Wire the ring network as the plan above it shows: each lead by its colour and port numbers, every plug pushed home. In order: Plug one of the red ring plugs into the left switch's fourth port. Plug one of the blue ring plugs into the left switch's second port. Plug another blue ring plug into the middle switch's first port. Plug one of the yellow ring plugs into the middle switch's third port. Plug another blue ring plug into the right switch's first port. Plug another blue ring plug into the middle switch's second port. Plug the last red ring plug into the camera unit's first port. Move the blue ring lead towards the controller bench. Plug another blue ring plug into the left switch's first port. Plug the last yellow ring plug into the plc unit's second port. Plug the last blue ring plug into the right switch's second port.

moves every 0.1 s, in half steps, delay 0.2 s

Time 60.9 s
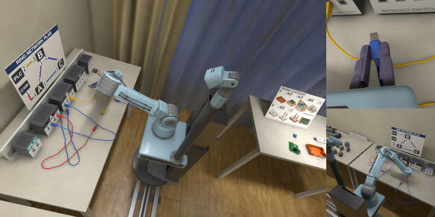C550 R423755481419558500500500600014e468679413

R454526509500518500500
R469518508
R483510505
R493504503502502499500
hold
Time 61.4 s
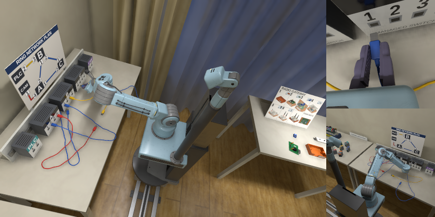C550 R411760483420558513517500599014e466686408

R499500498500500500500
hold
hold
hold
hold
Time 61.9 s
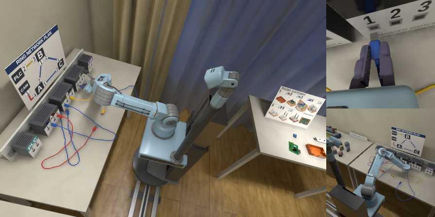C550 R410760483420558514517500598014e466687408

hold
hold
hold
hold
hold
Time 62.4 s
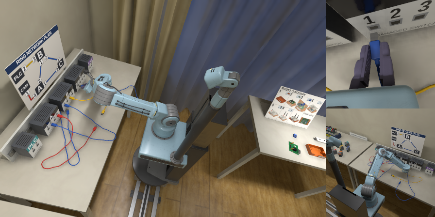C550 R410760483420558514517500599014e466687408

hold
hold
R493502503500498500500
R486502503
R486502503
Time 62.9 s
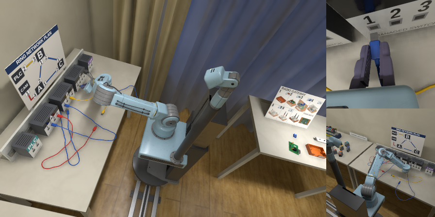C550 R410760483420558514517500599014e465687408

R487500501e496510501
R488500503e496510501
R486500501e497508499
R482500503
R477500502
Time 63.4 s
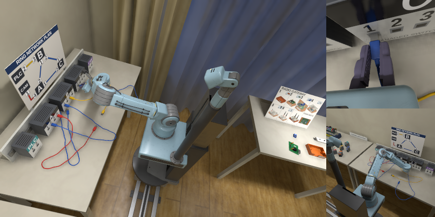C550 R407761484420558513516500599014e465689409

R475500503
R468500506
hold
hold
R490498502
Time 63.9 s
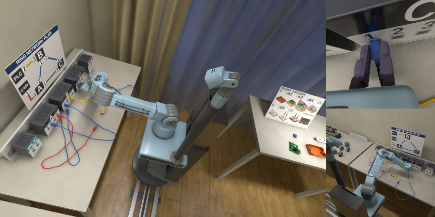C550 R405761484421560512516500599015e464690410

R502498499
R504498499
R504498499501500502500
hold
hold
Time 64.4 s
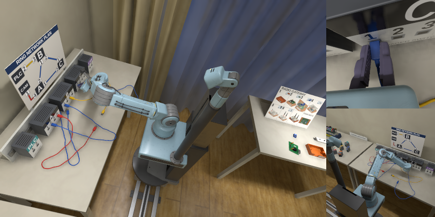C550 R405761484420559513516500599014e465689409

hold
hold
hold
hold
hold
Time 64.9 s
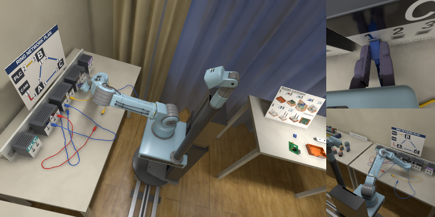C550 R405761484420558513516500599014e465690409

hold
hold
hold
hold
hold
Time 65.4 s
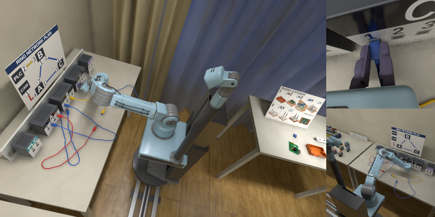C550 R405761484420558513516500599014e465690409

hold
hold
hold
hold
hold
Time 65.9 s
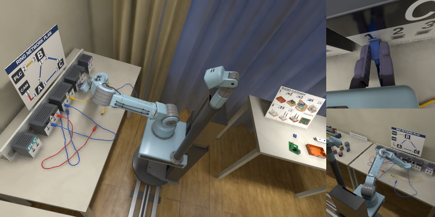C550 R405761484420558513516500599014e465690409

hold
hold
hold
hold
hold
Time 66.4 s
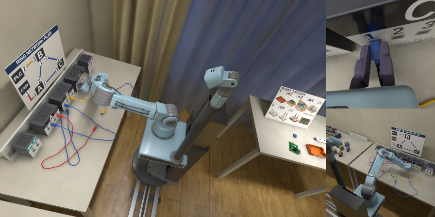C550 R405761484420558513516500599014e465690409

hold
hold
hold
hold
hold
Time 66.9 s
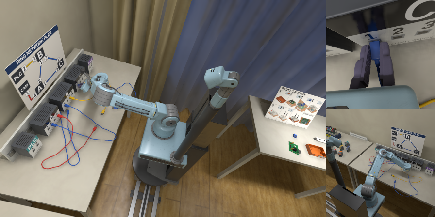C550 R405761484420558513516500599014e465690409

hold
hold
hold
hold
hold
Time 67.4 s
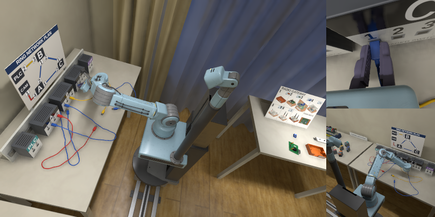C550 R405761484420558513516500599014e465690409

hold
hold
hold
hold
hold
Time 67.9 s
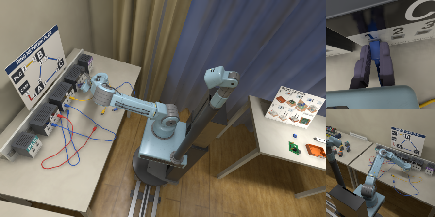C550 R405761484420558513516500599014e465690409

hold
hold
hold
hold
hold
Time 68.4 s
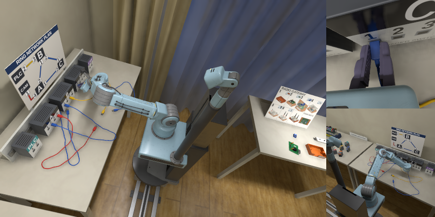C550 R405761484420558513516500599014e465690409

hold
hold
hold
hold
hold
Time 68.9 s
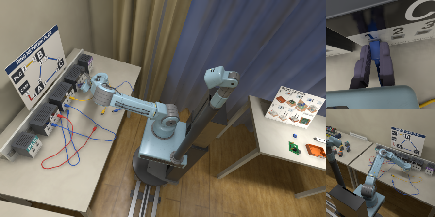C550 R405761484420558513516500599014e465690409

hold
hold
hold
hold
hold
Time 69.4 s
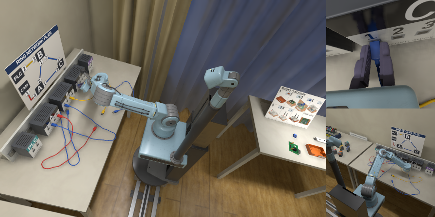C550 R405761484420558513516500599014e465690409

hold
hold
hold
hold
hold
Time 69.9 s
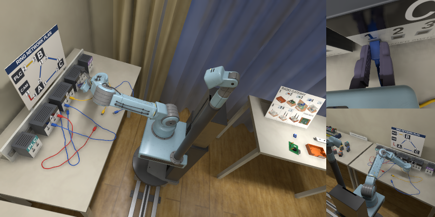C550 R405761484420558513516500599014e465690409

hold
hold
hold
hold
R500500500
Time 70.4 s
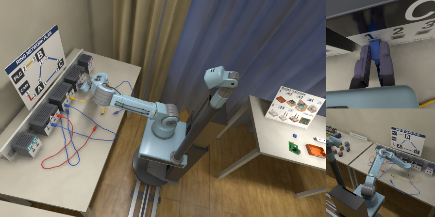C550 R405761484420558513516500599014e465690409

hold
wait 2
R500500500500500500510
R500500500500500500506
hold
hold
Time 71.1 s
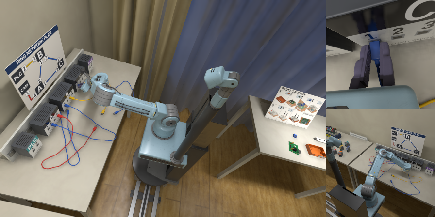C550 R405761484420558513516500599021e464690409

R502498499
R506490500
R514480497500498500507
R526464496500492500500
R539454491500486500511
R558456484500480500500
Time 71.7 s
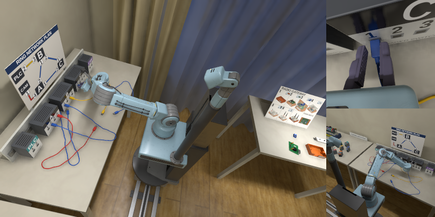C550 R407758484420558512515500599027e466685409

R571472474500476500500
R588490466500472500500
R595506458500472500500e517468521
R599514457500472500500e513476523
R599516457500472500500e512480530
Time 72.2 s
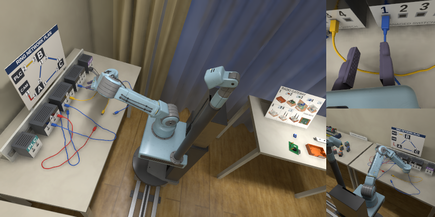C550 R425750477419558495494500600034e472672414

R601516456499470498500e509484535
R600518454499468498500e506492536
R600518454501468497500
R601518456501468497500
R601516456501466497500
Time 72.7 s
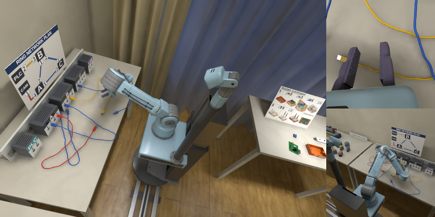C550 R452754466423558474468500595034e474669422

R594520459499466498500
R576526464499468498500
R554532473501470497500e476548520
R529528482501478497500
R510522492499486498500
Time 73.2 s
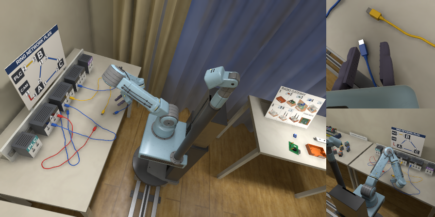C550 R476759455435560453441500581034e471675431

R503512497
R500506500500498500500
hold
hold
R496508491
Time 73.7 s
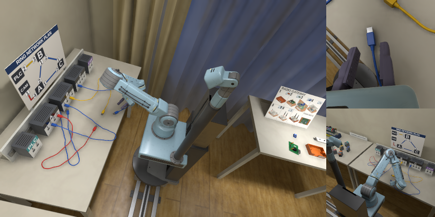C550 R478763453440560447434500575034e470679432

R490516480500500500496
R486528471
R485534467500498500497
R488536475
R492532484
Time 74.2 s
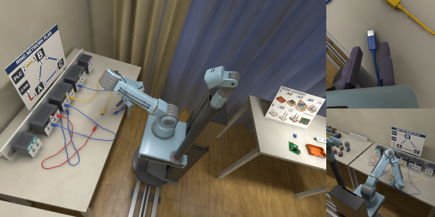C550 R476768449440560447434500575028e468683428

R496522495
R497512499
R500504500
hold
R500500500500500500472
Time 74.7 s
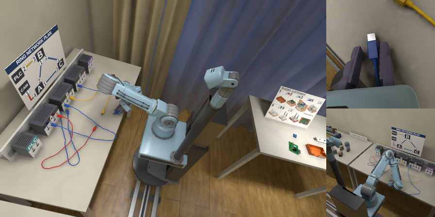C550 R474774446440560447434500575028e466687428

hold
hold
hold
hold
hold
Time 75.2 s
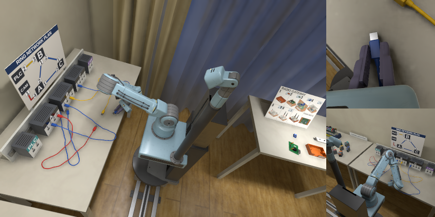C550 R474774446440560447434500575015e466687428

hold
hold
R501490502500502500500
R501478502500506500500
R494456500500512500500
R481440501499518498500e525436460
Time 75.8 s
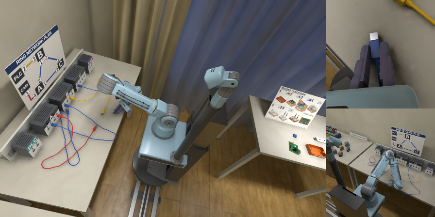C550 R474773446439560448435500576014e467685427

R461432498499524498500e531426436
R440438494499528498500
R420454493499530498500
R405472492500530496500
R394484492500532496500
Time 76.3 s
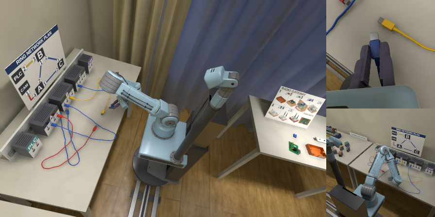C550 R464757445431561461451501587014e475667411

R389488492499534498500e514502415
R393494495500534500500e508516422
R388500494501536502500e505526425
R391504496501536504500e500536429
R396508498503536503500
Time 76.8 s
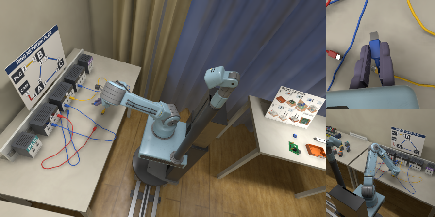C550 R435753443424563483480502598014e479668389

R408516500503536503500
R420526504501532504500
R436530508501524502500
R451530511502518499500
R467520509502510499500
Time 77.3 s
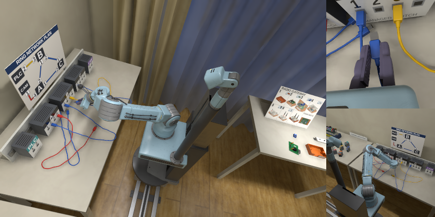C550 R410757443421560508511501599014e477680377

R481512505
R493504505500502500500
hold
R500502500
hold
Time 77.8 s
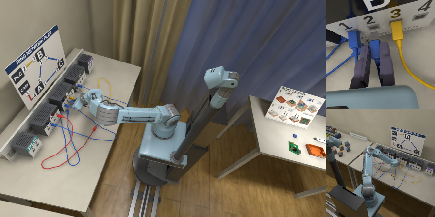C550 R404760445421560514517500598014e475684377

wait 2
R494500502500498500500
R490500502
R488500503
R487500501
R488500503
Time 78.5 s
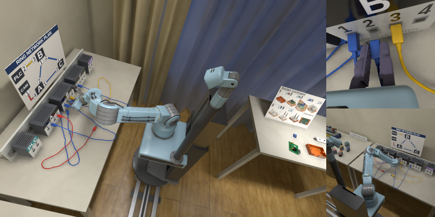C550 R402760445421560513517500599014e474684378

R486500503
R482500503
R478500504
R475500503
R467500504
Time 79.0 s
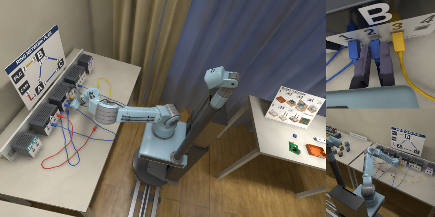C550 R400760445422561513516500599014e473685379

hold
hold
R490500502
R502500499
R504500499
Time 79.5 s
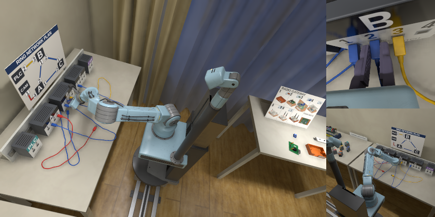C550 R399761446422561513516500599014e473685380

hold
hold
R500500500
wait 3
R500500500500500500510
R500500500500500500506
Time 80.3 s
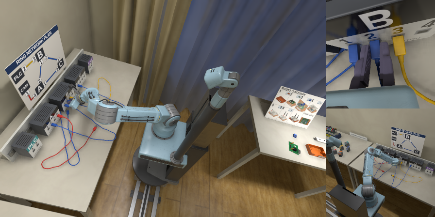C550 R399761446421560513517500599014e473685379

hold
hold
R502496499
R508490499
R516480498500502500506
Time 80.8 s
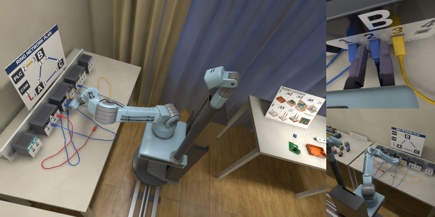C550 R399760446421560513517500599021e473685379

R527464498500508500500
R536454494500516500511
R545460482501524502500
R547474471501532502500
R547490460501534504500
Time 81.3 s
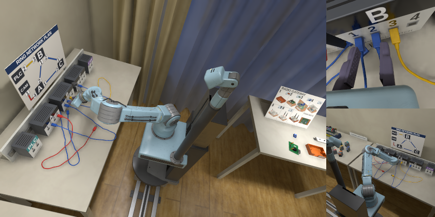C550 R407751444423560522527500596033e480677372

R546502454502536506500
R545512450501536504500
R544512453501538504500
R541510456501536504500
R539510457503536501500
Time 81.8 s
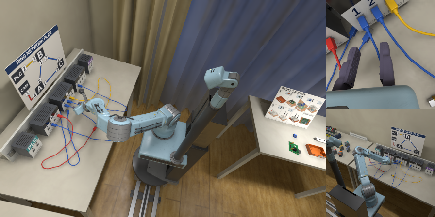C550 R419751432432556547557501582033e494680351

R538512459502536499500
R538510459500536500500
R538508459501536502500
R537508462502536499500
R535510463501536497500
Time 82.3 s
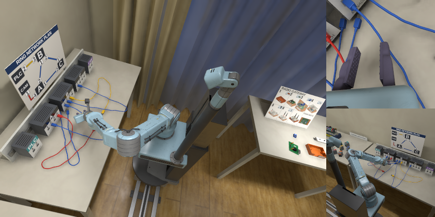C550 R430754421450555567581502559033e506682339

R534508465499536498500
R536508465499536498500
R534506467499536498500
R534506465499538498500
R532508466499536498500
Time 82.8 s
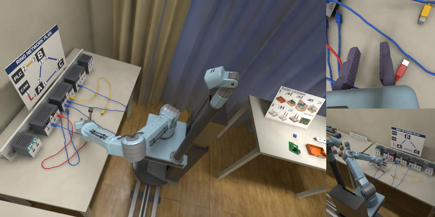C550 R439756411476555580596501529033e511683336

R532508466497536499500
R532508466497536499500
R531508469497536499500e496516495
R530512471497536499500e490520497
R524518478499534498500e482520503
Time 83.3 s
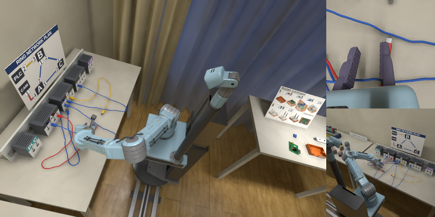C550 R448758402503557582600500496033e511685335

R516524487500530500500
R509524496500522500500
R507518502500514500500
hold
hold
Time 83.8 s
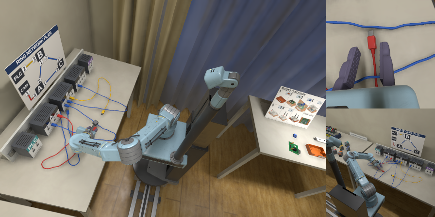C550 R452763399523557579596500472033e506690336

hold
R497508508
R494516517500498500497
R491528527
R493534531500498500496
R494534524
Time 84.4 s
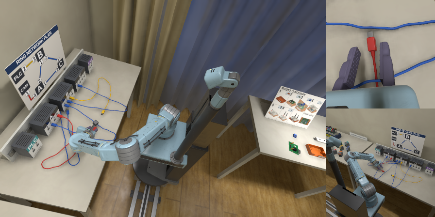C550 R451766401522557579596500473030e503692337

R497530514
R498520507500498500500
R499512503
hold
R500502500
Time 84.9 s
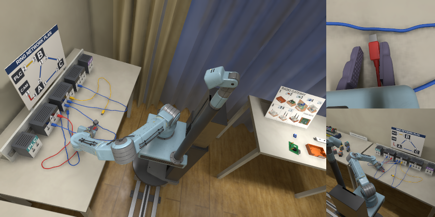C550 R450773406522557579596500474029e500697338

R500500500500500500471
hold
hold
hold
hold
